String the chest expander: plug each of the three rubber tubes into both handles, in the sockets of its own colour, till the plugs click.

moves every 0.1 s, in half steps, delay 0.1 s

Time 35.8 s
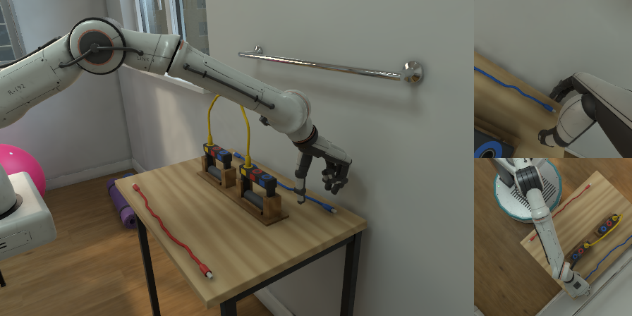C523 R550619466498600501586501552090t521511676i534622678m509622678r486557593l470556585e432514430

R497498505
R497498505
hold
hold
R500514498t500497500i500502500m500502500
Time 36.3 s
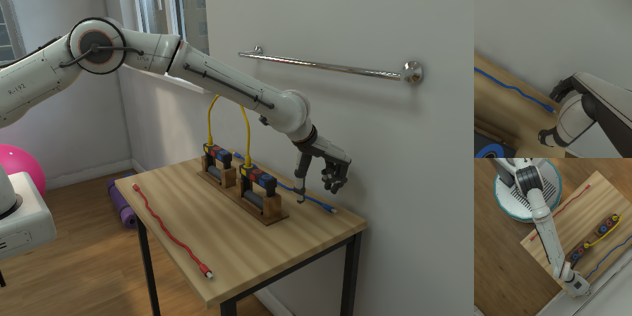C523 R550619467498600501586501552090t521511676i534622678m509622678r486557593l470556585e432514430

R501532496t500493500i500507500m500507500
R501546494498498500500
R501544496
R498534498
R498518500
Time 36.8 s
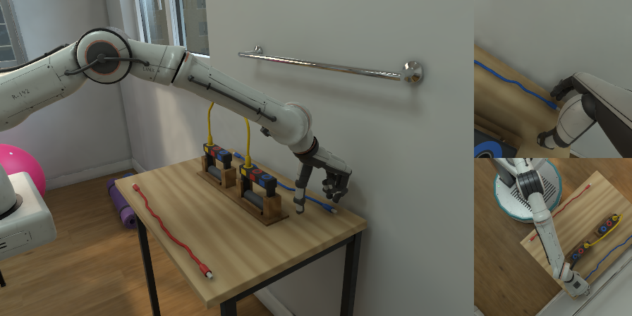C523 R551628466497600500585502553103t521505676i534629678m509629678r486557593l470556585e434520430

R498506500
hold
hold
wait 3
R498496498
R499496496
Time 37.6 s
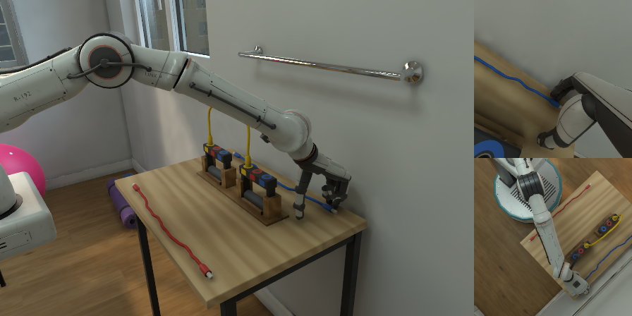C523 R551631466498600500585502553104t521504676i534629678m509629678r486557593l470556585e435521431

hold
hold
hold
Rt504522500i496483500m496486500
Rt505533501i497484501m496488502
Rt504530500i498486500m497489501
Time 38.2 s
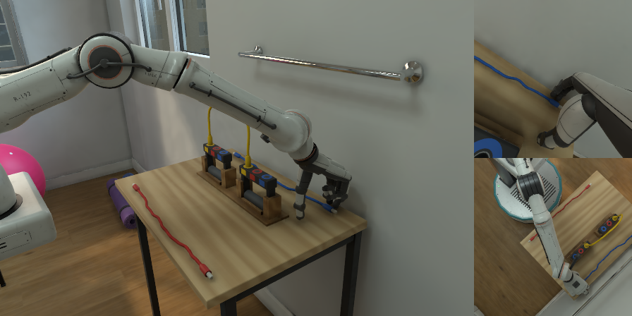C523 R551631466498600500585502553095t522509677i533625678m508626678r486557593l470556585e435521430

Ri500488500m500489501
Ri500488500m500487500
Ri499488500m500488500
Ri499488499m500487499
Rm501489498
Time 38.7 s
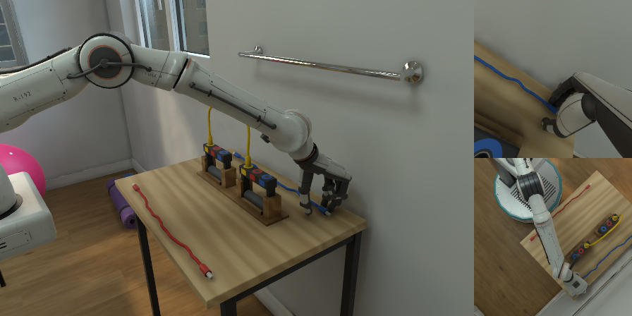C523 R551631466498600500585502553043t526539677i530602679m505605679r486557593l470556585e435521430

hold
hold
Rm500499500
hold
R498498500500502500500t495502500i504499500m503499500
R498498502500508498500t495504500i504497500m503496500
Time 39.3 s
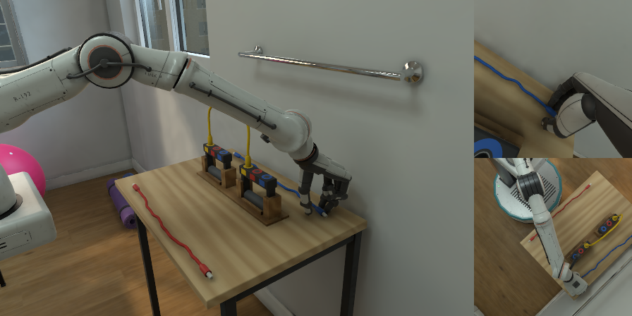C523 R551631466498600500585502553033t526539677i530593678m506594678r486557593l470556585e435521430

R501500506500516498500t497505500i503496500
R503502505500522500500t499505500i501496500m500496500
R505504505500522500500t500505500i500496500m500496500
R503504504500514498500t500505500i500496500m500496500
R501506504t500505500i500496500m500496500
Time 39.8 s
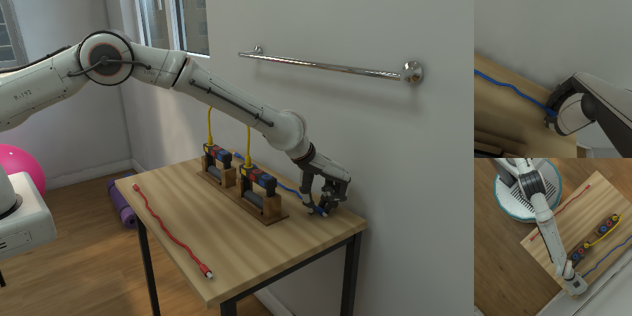C523 R552632467498600501592501539021t521546677i534588678m509588678r486557593l470556585e434520433

Rt500505500i500496500m500496500
R498504500498500500500t500506499i500495500m500496500
Rt500507499i500495500m500495500
R496506501500500500500t500502499i500495500m500501500
Rt500508498i499498499m500498499
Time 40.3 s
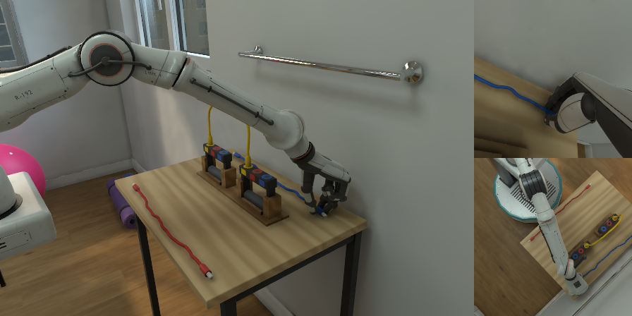C523 R553632467499600501593501537012t522549677i534582678m509583678r486557593l470556585e434520433

R496506499t502521493i498493497m499492496r500500497l500500497
Rt504532487i497487494m499485493r500500496l501500496
Rt504534486i497485494m499484492r500500496
R496504499m499484493r500500496l501501496
Rr500500496
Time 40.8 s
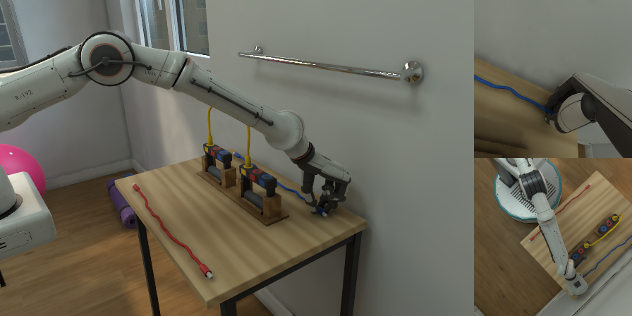C523 R553632468499600501593501537009t521552676i534581678m509583677r486557590l470556581e434520433

Rr499501496l501501497
Rr499501496l500501497
hold
Rr500501496l500501497
hold
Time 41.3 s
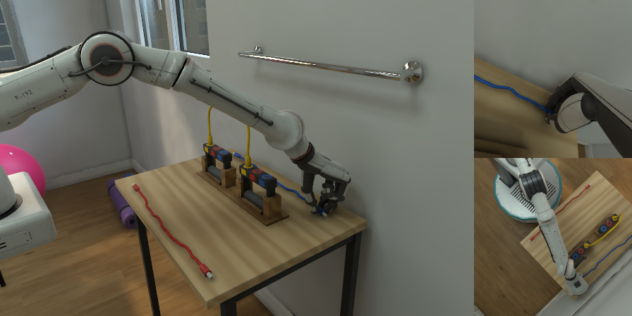C523 R553632468499600501593501537008t521552676i534581678m508583678r486558584l470558576e434520433

Rr500501497l500501497
R496500499
R496480499r499502499l500501499
R494454501
R483420506497500495500
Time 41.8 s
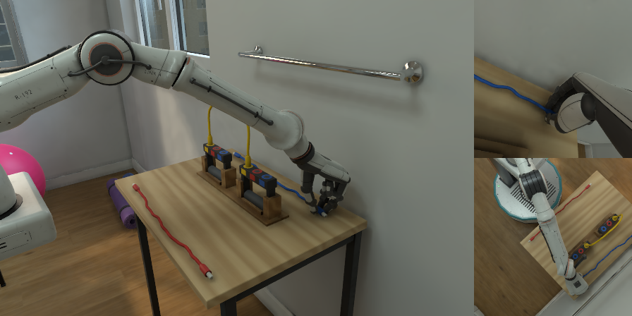C523 R552631467498600501593501537008t521552676i534581678m508583678r486559580l469559573e434519433

R465404509492502489500i497484494r500502499
R443402510491500486500
R426410509492500483500
R415424505496500480500
R410434500500500478500
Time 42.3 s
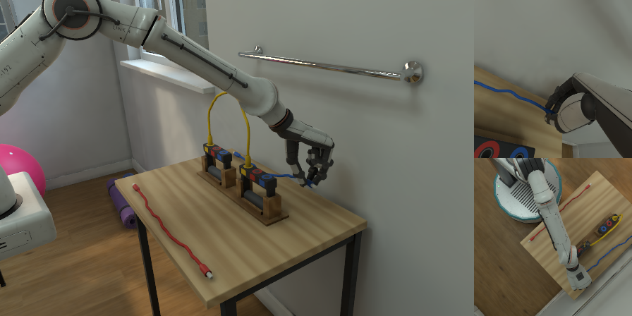C523 R542608469510599496593492536008t521552676i534581678m508583678r486561579l469559572e419496434

R411444494503498477500
R418452490509498474500
R426460489513496473500
R436468489521494471500
R451476488527492472500
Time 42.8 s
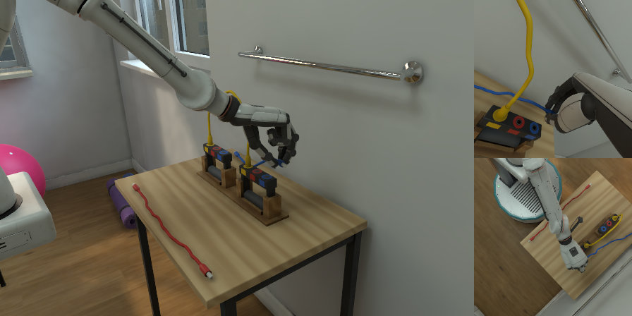C523 R521593468535593502587466536008t521552676i534581678m508583678r486561579l469559572e396476430

R465486487531492473500
R474492485534492475500
R484500483536492478500
R490504480539494482500
R492506481540498484500
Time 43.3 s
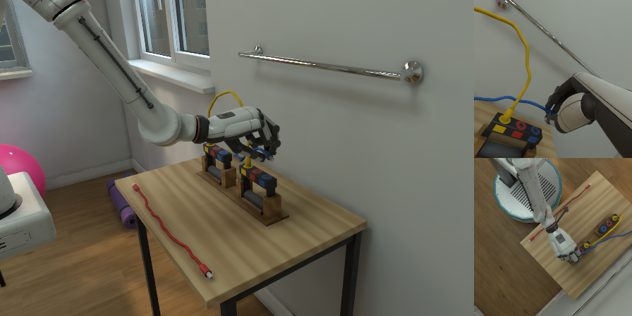C523 R513587466557577529572436528008t521552676i534581678m508583678r486561579l469559572e397475425

R494506483540500486500
R497508484542504487500
R500508488543506489500
R500510490543508491500
R502510491542510495500
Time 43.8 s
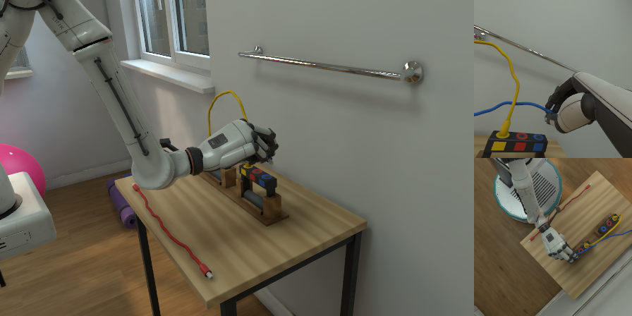C523 R512588464566553553563422500008t521552676i534581678m508583678r486561579l469559572e412486422

R503510495542512497500
R504508497542512497500
R504510497543512499500
R506508499544514503500
R504508501542514506500
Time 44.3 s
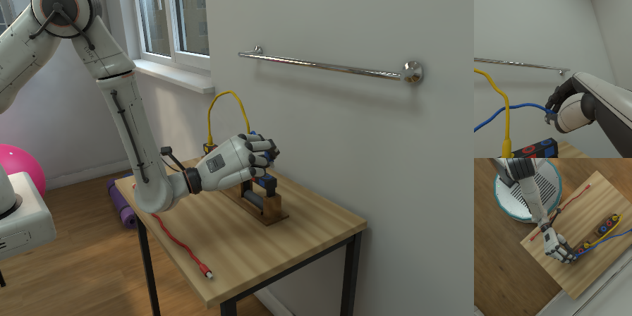C523 R513589463572529563560428465008t521552676i534581678m508583678r486561579l469559572e422498427

R502508502540512506500
R500510502540512508500
R500510502540512508500
R498510502541514510500
R496510503539514512500
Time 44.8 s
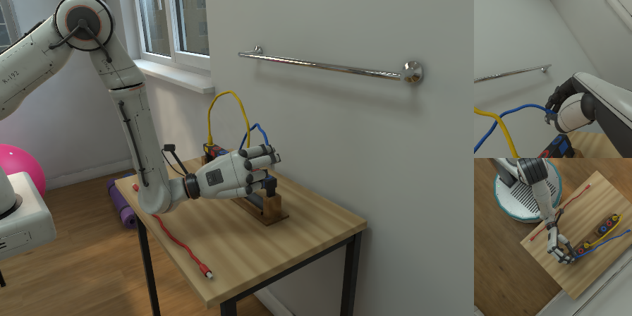C523 R515590463578510562558451435008t521552676i534581678m508583678r486561579l469559572e425504437

R495510505539512512500
R493510506539512512500
R491510506535512513500
R489510508529510512500
R488514513520508508500
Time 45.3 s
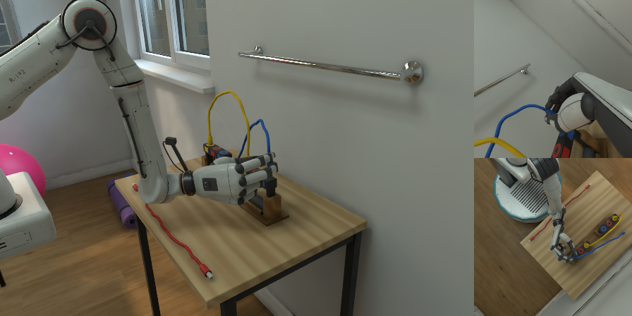C523 R514593464584497554553486417008t521552676i534581678m508583678r486561579l469559572e422504448

R489516517511504504500
R493510514
hold
R498498498
hold
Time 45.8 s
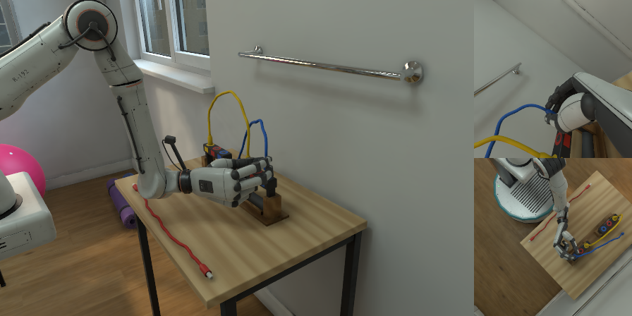C523 R512596467586495551551496414008t521552676i534581678m508583678r486561579l469559572e420505453

hold
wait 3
R500500498
hold
R498498498
hold
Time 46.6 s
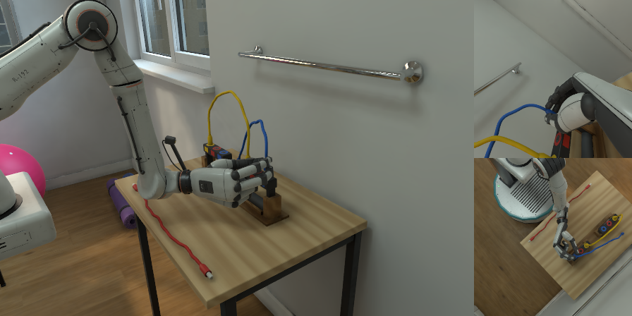C523 R512596467586496551551496414008t521552676i534581678m508583678r486561579l469559572e420506453

hold
R498502500
R498504500
R498504500
R498504498
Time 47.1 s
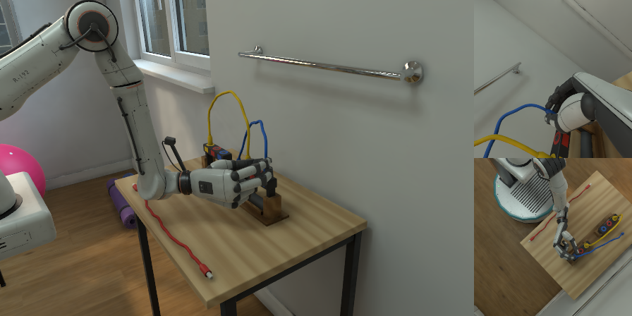C523 R512597467586495551551496414008t521552676i534581678m508583678r486561579l469559572e420506453

R500506498
R500506498
R498508498
R498506498
hold
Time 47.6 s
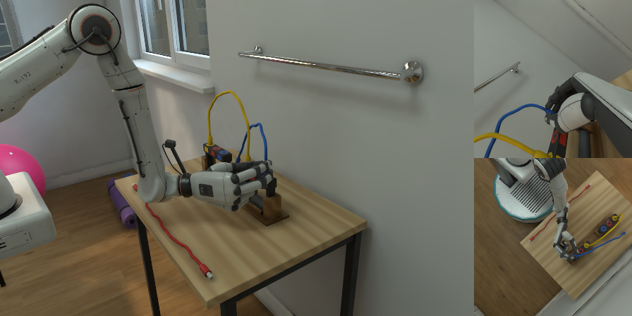C523 R512599467586495551551496414008t521552676i534581678m508583678r486561579l469559572e421508453

hold
hold
hold
hold
R498502498
